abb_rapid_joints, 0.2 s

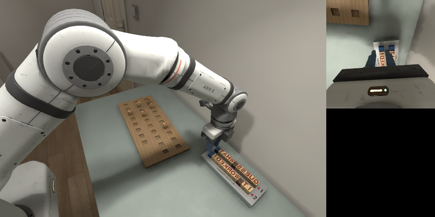R joints 4 47 77 0 56 80, 706 -48 928, 1 0 -100, 100 9 1, 27. Torso joints 511. Base. Camera 360 -267 1417, 39 65 -65, 87 -50 1
MoveAbsJ [4.4,46.7,77.2,0.4,55.6,80.3], vmax, fine, tool0;
g_MoveTo 26.8;
Set_torso [510.6];
Set_base [0.0,0.0,0.0];

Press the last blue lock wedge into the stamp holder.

MoveAbsJ [4.4,40.2,81.2,0.4,58.2,80.3], vmax, fine, tool0;
Set_base [-0.2,0.0,0.0];
